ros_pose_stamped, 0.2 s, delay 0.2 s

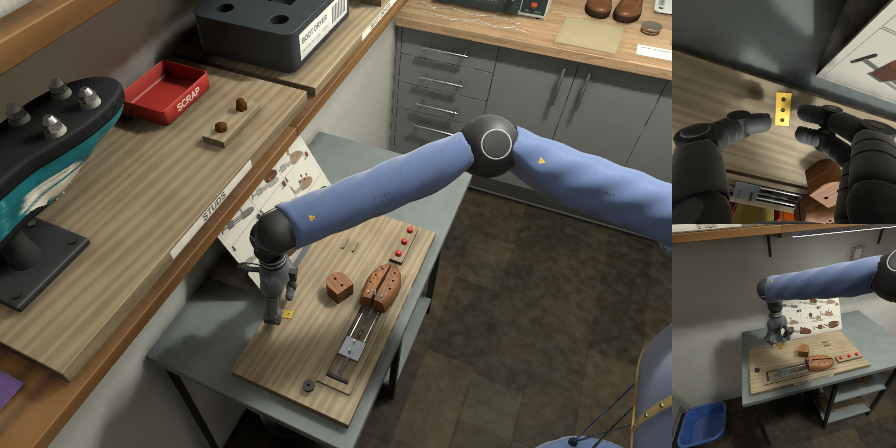R 979 81 61, 0 0 -100, 23 -97 0, 28, tips 0 -26 159, 15 25 160, -15 25 160. Base. Camera 536 659 1150, 29 -60 -74, -91 -41 -3
pose: {position: {x: 0.9793, y: 0.0807, z: 0.0607}, orientation: {x: -0.993, y: -0.116, z: -0.003, w: 0.001}}
gripper: {position: 0.0283}
thumb: {thumb_x: 0.0000, thumb_y: -0.0261, thumb_z: 0.1586}
index: {index_x: 0.0152, index_y: 0.0247, index_z: 0.1601}
middle: {middle_x: -0.0152, middle_y: 0.0248, middle_z: 0.1602}
base: {forward: 0.0000, left: 0.0000, turn_left: 0.000}

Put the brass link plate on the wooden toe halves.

pose: {position: {x: 0.9793, y: 0.0811, z: 0.0534}, orientation: {x: -0.993, y: -0.116, z: -0.003, w: 0.001}}
gripper: {position: 0.0281}
thumb: {thumb_x: 0.0000, thumb_y: -0.0258, thumb_z: 0.1585}
index: {index_x: 0.0152, index_y: 0.0247, index_z: 0.1604}
middle: {middle_x: -0.0152, middle_y: 0.0241, middle_z: 0.1598}
base: {forward: -0.0001, left: 0.0001, turn_left: 0.000}
